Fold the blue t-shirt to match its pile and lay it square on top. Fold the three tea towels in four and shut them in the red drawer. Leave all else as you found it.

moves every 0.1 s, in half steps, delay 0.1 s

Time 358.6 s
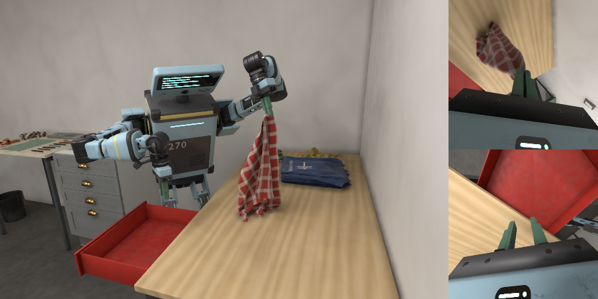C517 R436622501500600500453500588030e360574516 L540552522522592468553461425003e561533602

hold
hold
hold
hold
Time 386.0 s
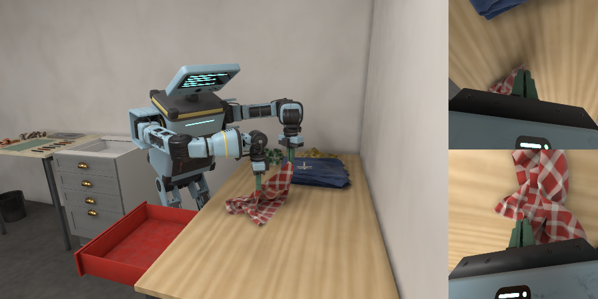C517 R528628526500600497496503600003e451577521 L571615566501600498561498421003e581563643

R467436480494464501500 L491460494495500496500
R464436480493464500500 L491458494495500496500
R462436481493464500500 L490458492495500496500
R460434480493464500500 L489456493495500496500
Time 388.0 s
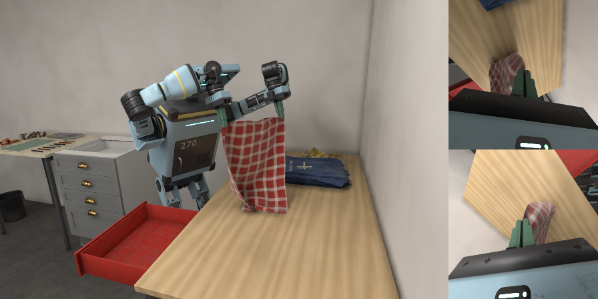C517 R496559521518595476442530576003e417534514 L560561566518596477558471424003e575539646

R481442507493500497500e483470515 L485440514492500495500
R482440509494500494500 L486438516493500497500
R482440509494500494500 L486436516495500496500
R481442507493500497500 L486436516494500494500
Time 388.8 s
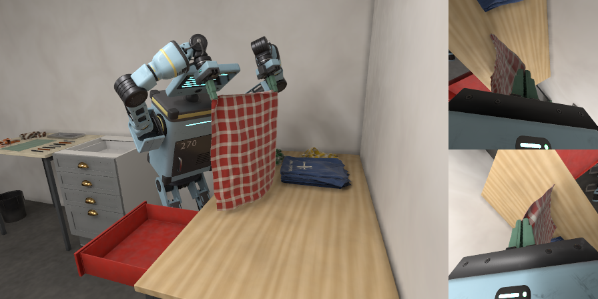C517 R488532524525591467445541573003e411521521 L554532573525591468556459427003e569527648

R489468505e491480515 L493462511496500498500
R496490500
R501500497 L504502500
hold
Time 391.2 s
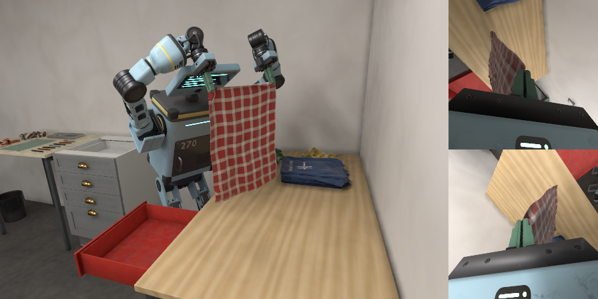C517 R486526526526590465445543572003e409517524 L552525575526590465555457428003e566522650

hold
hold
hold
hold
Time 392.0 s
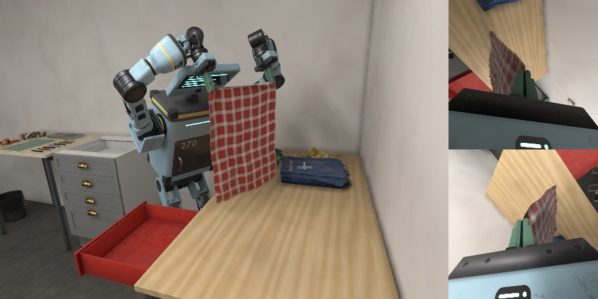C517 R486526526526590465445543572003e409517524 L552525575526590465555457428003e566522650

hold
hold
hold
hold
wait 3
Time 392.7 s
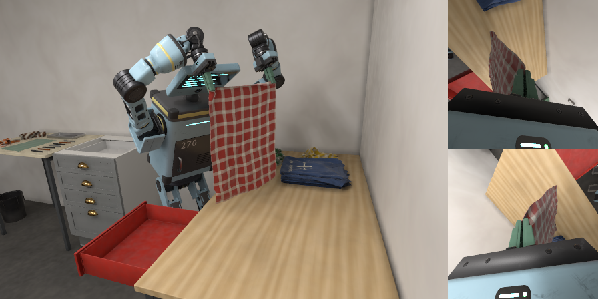C517 R486526526526590465445543572003e409517524 L552525575526590465555457428003e566522650

hold
hold
R484512519508500505500 L485514521510500505500
R467526539516500511500 L467528541516500511500
R467538539517500513500 L467538541516498511500
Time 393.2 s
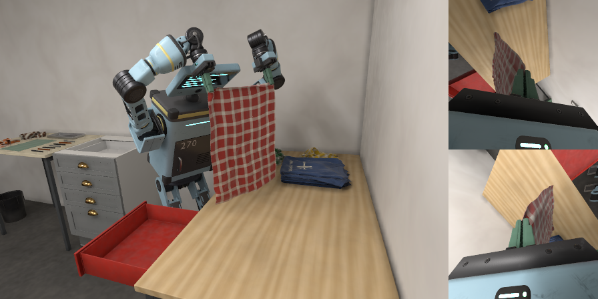C517 R483529530523593471444537574003e408517523 L549528579522593471556463426003e567523650

R477548528513500511500 L475548532512498509500
R488562515 L487562517509500506500
R498572504e485528479 L496572505e521530515
R504574495e489530478 L504576495e521532515
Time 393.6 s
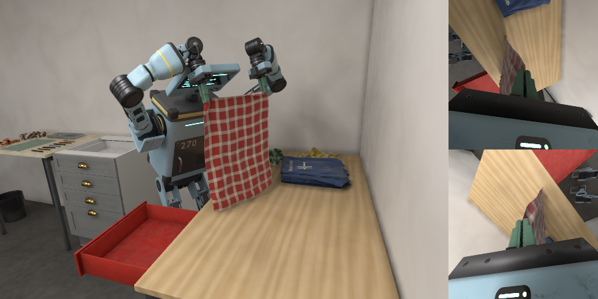C517 R480539534519595476442531576003e407521520 L545538584518595476558470424003e569526652

R511570487e494532478 L508574490500500500500e521534508
R522564470497498499500 L520566476499500498500e518532503
R531558458496500498500 L533560461498500497500
R536554452495500496500 L537554454495500496500
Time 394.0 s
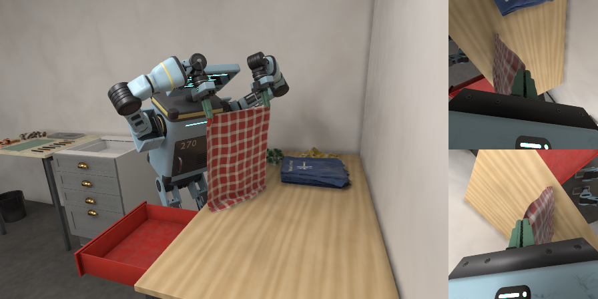C517 R484556528519595475442532575003e406529514 L549555579519595476558469425003e574535653

R538550451495500496500 L539552453495500496500
R535550453495500496500 L537552456495500496500
R532550457492500495500 L533550459494500494500
R529548459491500494500e505524490 L532548460491500494500
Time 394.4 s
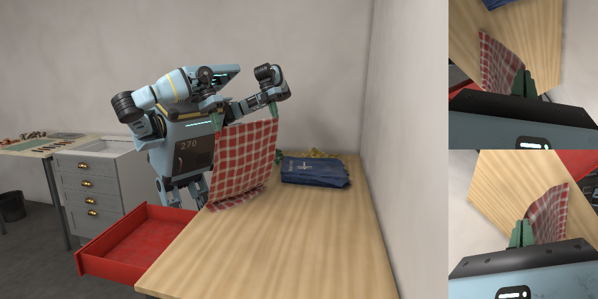C517 R492567518522593471443537574003e409536511 L557567569522593472557464426003e577541650

R530548461491500494500e504522491 L533550461491500494500
R530548461491500494500e505526490 L533550461491500494500
R530548461491500494500e506524491 L533548461491500494500
R532546460491500494500 L533548461491500494500
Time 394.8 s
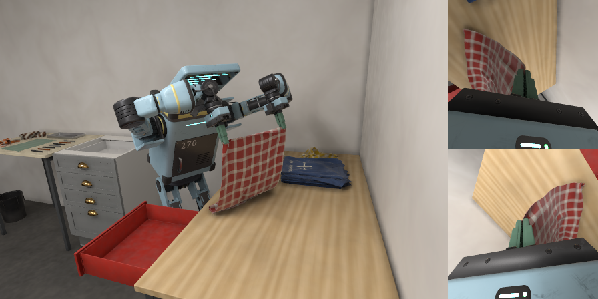C517 R498577511526590466445543572003e410540509 L563576561525591467555458428003e578546649

R532544460491500494500 L533546461490498492500e505520492
R529542459490500492500 L533544461490498492500e503516489
R529544459489500493500 L532544460490500492500
R531544458489500493500 L532546460490500492500
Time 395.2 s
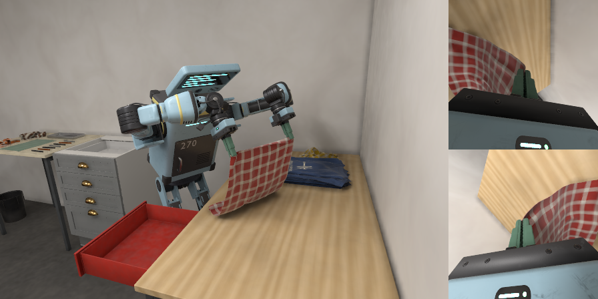C517 R505588501531586460447551568003e413547507 L570588551531587460553450431003e579552645

R532542457490500492500 L534542460490500492500
R531542458490500492500 L534542460490500492500
R531540458490500492500 L534542460490500492500
R532538457490502492500 L534542460490500492500
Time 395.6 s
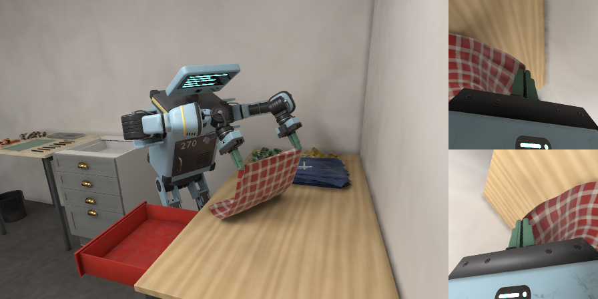C517 R511596493535582455450557565003e415552506 L576596543535582455550443435003e580556643

R532540457489502493500 L534540460489500490500
R531540458488500491500 L536540459489498490500e498520485
R531536458488500491500 L536538459489498490500
R531534455488500491500 L533536459489500490500
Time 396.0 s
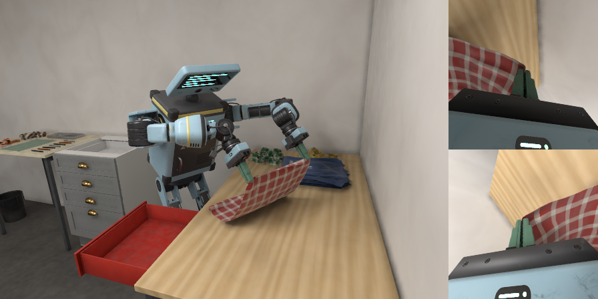C517 R519605484540576448454565560003e419558506 L583605534540576449546435439003e579562639

R531536455490500492500e523524503 L534538460490500492500
R533534454489500490500e521522504 L538536458488500491500
R533530454488500491500 L538532458488500491500
R531528455488502491500 L537530456489500490500
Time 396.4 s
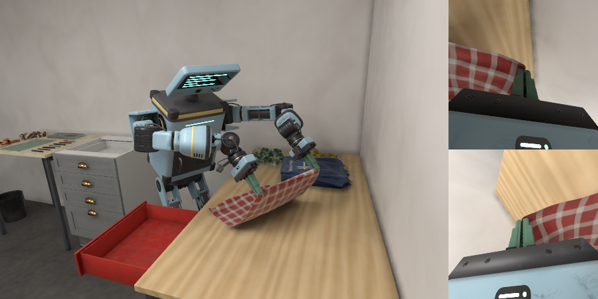C517 R526613475545569443458572554003e424564507 L591613525544569443542428445003e578568634

R532528452488502491500 L537530456489498490500
R532528452488500491500 L537528456488498491500
R534526451487500489500 L538526458487500489500e486522469
R535524453487500489500 L539526457488500488500
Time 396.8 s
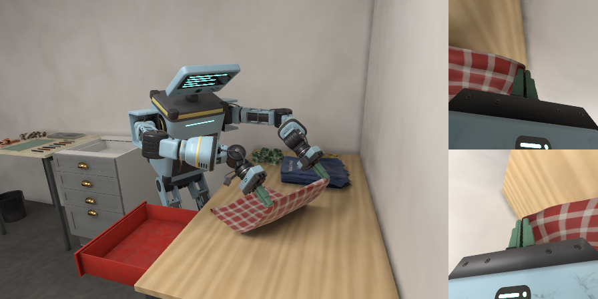C517 R533619465549561437463579548003e430571509 L598620515548561437537421451003e575574627

R531522458488502491500 L536522459489498490500
R517512471 L523514476491498494500
R504502488496500498500 L510504494
hold
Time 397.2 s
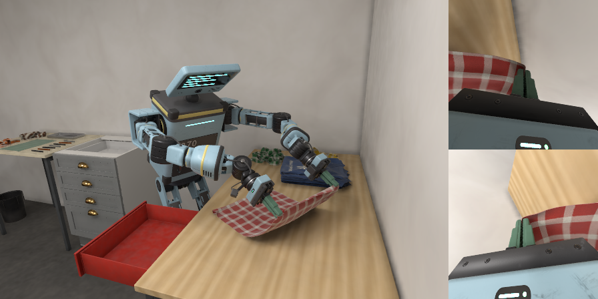C517 R539623458552554433467584542003e437577512 L604624508551554433533416457003e572579621

hold
hold
hold
hold
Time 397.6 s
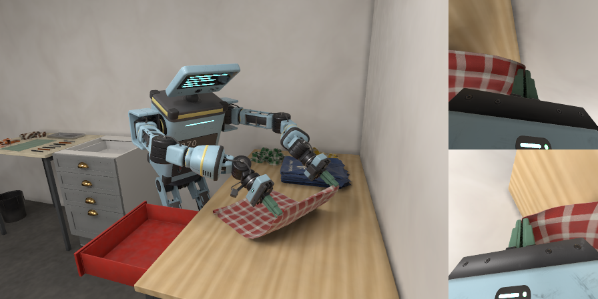C517 R539623458552554433467584542003e437577512 L603624508551554433533416457003e572579621

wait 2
R477468524507502503500 L482466525508500505500
R458436549512502509500e453440477 L463434551512500509500
R448418560513502511500e452430480 L453418561513500511500
R448426560515502512500e454440486 L451424562515498512500
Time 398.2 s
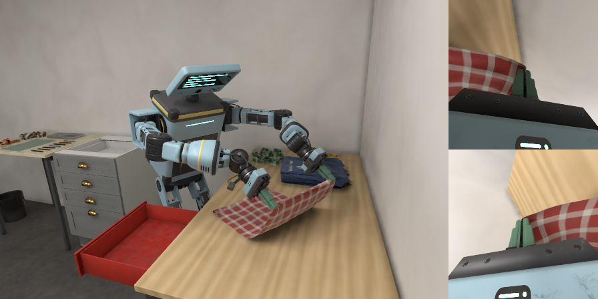C517 R533614465549559436464581547003e429567508 L598614515549560436536420452003e576571628

R451432558516502511500e462446491 L456428558515498512500
R454432556516502511500e465446496 L457430557515500512500
R453432557515502512500 L457432559515500512500
R451432558516500514500 L455432560516498511500
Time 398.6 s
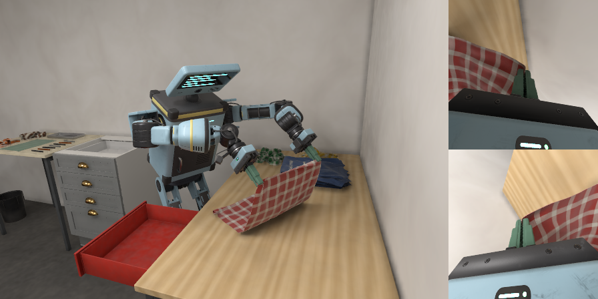C517 R524601476545568442459573555003e422559507 L589601526544569442542427445003e578563635

R454432559517500513500 L454432559517500513500e500452526
R456434558517500513500 L456434558517500513500e496450521
R456436558517500513500 L456436558517500513500
R456438558517502513500 L456438558517500513500
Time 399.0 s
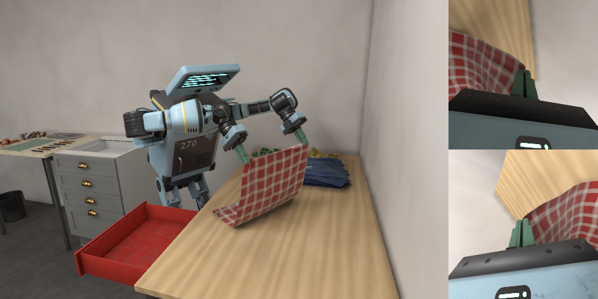C517 R513585491537579452452561563003e416547508 L578584540537580452548439437003e578551642

R456436558516500514500 L457436557517498513500
R457438557516500514500e489458513 L457438557516498511500
R458440554516500511500e488458515 L458440554515500512500
R460440553513500511500 L460442553513500511500
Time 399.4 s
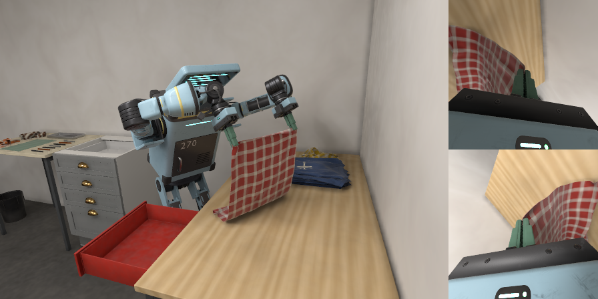C517 R504571503529587461447549570003e413538510 L569571553530587462553451431003e577544645

R462444549512500509500 L460446550512500509500
R465444547510500508500 L463444546510500508500
R464446545510500508500 L464446545510500508500e487466510
R464448545509500506500 L466446544510500508500e487466513
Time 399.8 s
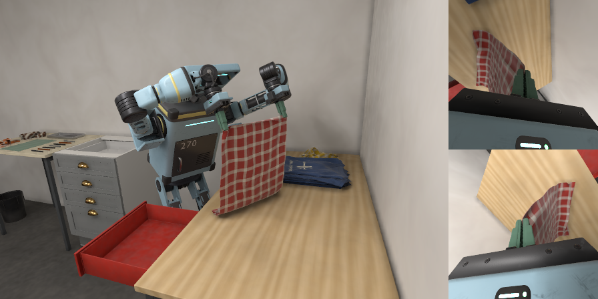C517 R495559514524592469444539573003e411532513 L561559563524592469556461427003e574537647

R466448544509500506500 L466448544509500506500e487470510
R468450543507500507500 L465450542508500505500
R470452539506500506500 L470452539505500504500
R473456536505500504500 L473456536505500504500
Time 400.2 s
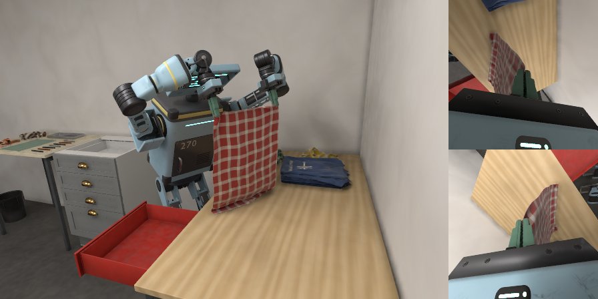C517 R489549522520594473443533575003e410527516 L554548572520594474557467425003e572532649

R478462530504500502500 L477460528505500504500
R483468522e495478515 L483466522
R489472516 L489472516
R489474513501500502500 L491476512
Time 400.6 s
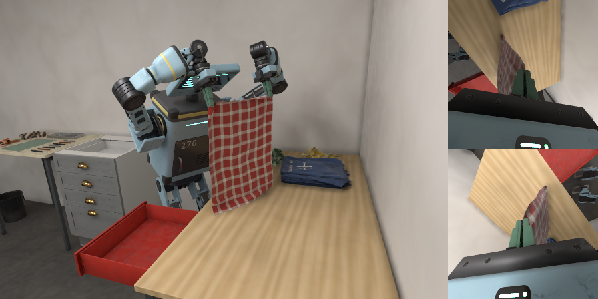C517 R484540529519595476442530576003e409523519 L549540578518595476558470424003e570528650

R492478510 L492478510
R494480509 L493480507
R494482506 L494482506
R496484505 L497484507
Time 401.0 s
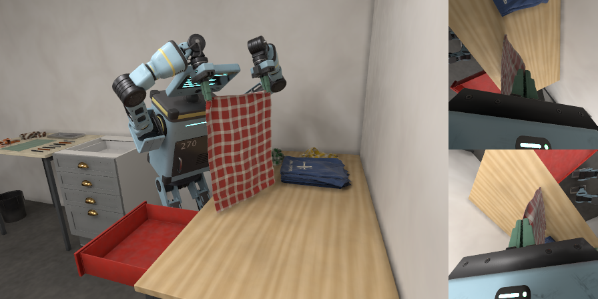C517 R482534531518595476442530576003e409519521 L547534581518595476558470424003e568525650

R498488504 L498488504e493488504
R499492503 L499492503
R498496501
L500500500
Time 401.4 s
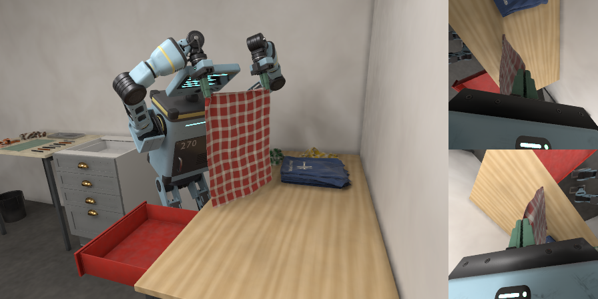C517 R481532532518595476442530576003e409519522 L547532582518595476558470424003e567524650

hold
hold
hold
hold
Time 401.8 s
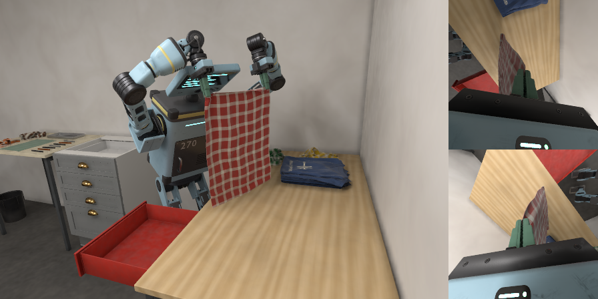C517 R481532532518595476442530576003e409519522 L546532582518595476558470424003e567524650

hold
hold
hold
hold
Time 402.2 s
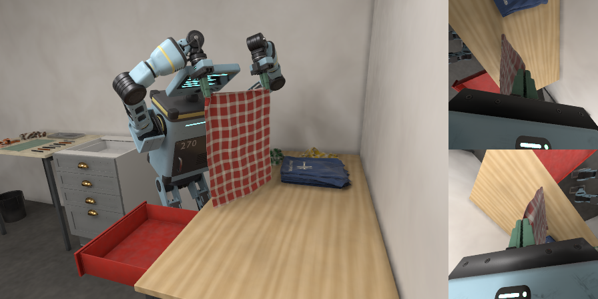C517 R481532532518595476442530576003e409519522 L546532582518595476558470424003e567524650

hold
hold
hold
hold
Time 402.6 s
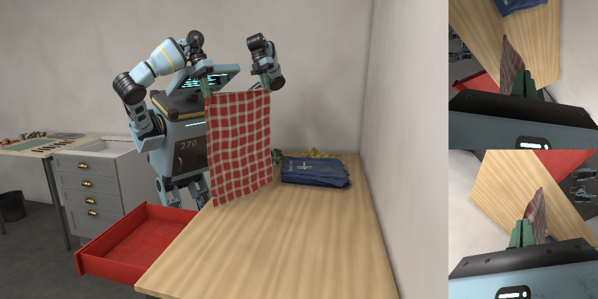C517 R481532532518595476442530576003e409519522 L546532582518595476558470424003e567524650

hold
hold
hold
hold
